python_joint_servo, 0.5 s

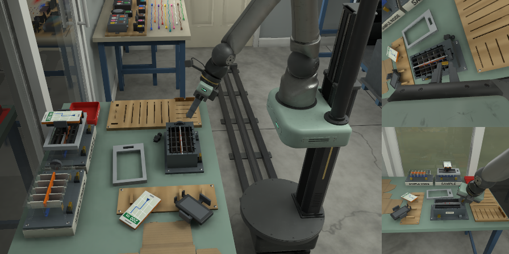R joints -42 12 -16 127 -2 11 45, 484 211 965, 48 17 -86, -21 -93 -30, 15. Torso joints 487. Base. Camera 571 1276 1674, -7 -81 -58, -100 8 1
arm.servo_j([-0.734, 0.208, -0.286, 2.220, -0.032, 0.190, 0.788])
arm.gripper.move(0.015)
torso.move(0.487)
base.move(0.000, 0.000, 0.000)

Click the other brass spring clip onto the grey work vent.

arm.servo_j([-1.397, 0.346, -0.826, 2.326, -0.921, 0.137, 1.563])
arm.gripper.move(0.000)
